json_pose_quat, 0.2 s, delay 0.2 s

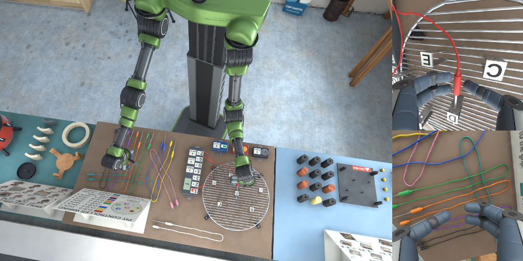R 661 -166 955, 0 0 -100, 100 0 0, 22, tips 0 -20 130, 12 19 131, -12 19 131. L 503 463 921, 9 -30 -95, -23 92 -31, 18, tips 0 18 129, 12 -17 131, -12 -17 130. Base. Camera 890 381 2389, -37 -17 -91, -41 91 0
{"right": {"position": [0.661, -0.166, 0.955], "rotation": [0.001, -0.707, -0.707, 0.001], "gripper": 0.022, "thumb": [0.000, -0.020, 0.130], "index": [0.012, 0.019, 0.131], "middle": [-0.012, 0.019, 0.131]}, "left": {"position": [0.503, 0.463, 0.921], "rotation": [0.025, -0.119, 0.981, -0.154], "gripper": 0.018, "thumb": [0.000, 0.018, 0.129], "index": [0.012, -0.017, 0.131], "middle": [-0.012, -0.017, 0.130]}, "base": [0.000, 0.000, 0.000]}

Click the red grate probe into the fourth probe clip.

{"right": {"position": [0.662, -0.166, 0.955]}, "left": {"position": [0.495, 0.460, 0.920], "rotation": [0.030, -0.125, 0.971, -0.203], "thumb": [0.000, 0.017, 0.129], "middle": [-0.012, -0.016, 0.130]}}
